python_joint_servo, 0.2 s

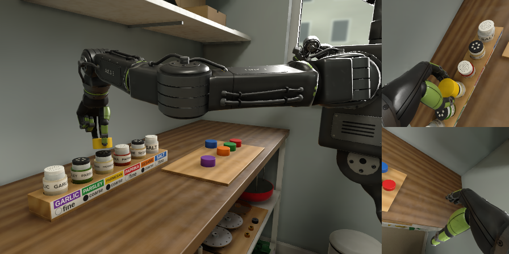R joints 87 78 -60 113 -101 85 -147, 453 -368 256, 0 -1 -100, 100 0 0, 96, tips 15 -12 123, 21 106 124, 4 106 125, -13 107 122, -28 104 102. L joints 82 62 -70 65 86 -74 -12, 557 475 138, -18 4 -98, -96 22 19, 41, tips 15 -17 124, 24 -73 125, 6 -73 125, -10 -42 56, -22 -42 51. Torso joints 422. Base. Camera -132 811 333, 69 -69 -21, -70 -71 2
right.servo_j([1.517, 1.359, -1.049, 1.969, -1.765, 1.475, -2.563])
right.gripper.move(0.096)
right.move_thumb(0.015, -0.012, 0.123)
right.move_index(0.021, 0.106, 0.124)
right.move_middle(0.004, 0.106, 0.125)
right.move_ring(-0.013, 0.107, 0.122)
right.move_little(-0.028, 0.104, 0.102)
left.servo_j([1.425, 1.083, -1.217, 1.130, 1.506, -1.297, -0.215])
left.gripper.move(0.041)
left.move_thumb(0.015, -0.017, 0.124)
left.move_index(0.024, -0.073, 0.125)
left.move_middle(0.006, -0.073, 0.125)
left.move_ring(-0.010, -0.042, 0.056)
left.move_little(-0.022, -0.042, 0.051)
torso.move(0.422)
base.move(0.000, 0.000, 0.000)

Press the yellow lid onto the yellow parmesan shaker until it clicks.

left.servo_j([1.403, 1.077, -1.217, 1.126, 1.504, -1.275, -0.215])
left.gripper.move(0.026)
left.move_thumb(0.019, -0.058, 0.110)
left.move_index(0.021, -0.052, 0.118)
left.move_middle(0.005, -0.052, 0.117)
left.move_ring(-0.010, -0.043, 0.056)
